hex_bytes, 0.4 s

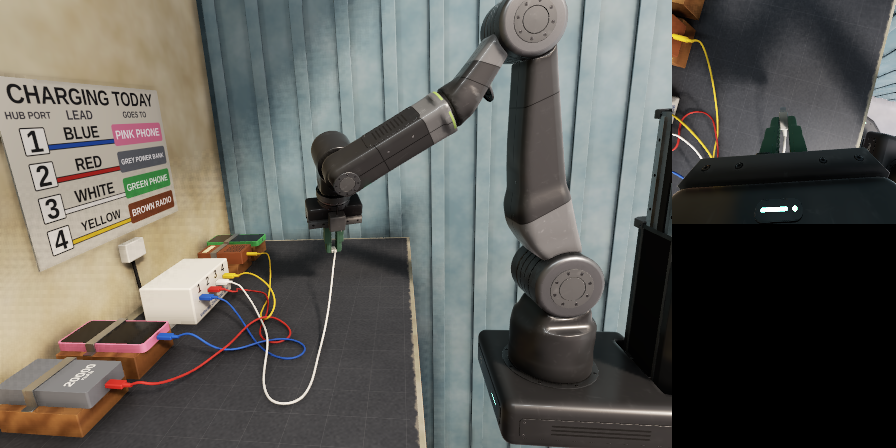R -26 272 835, -7 91 41, 98 0 19, 11. Base. Camera 371, -2 26 97, 100 7 0

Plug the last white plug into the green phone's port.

B0774891E9848174E5FFF800800800
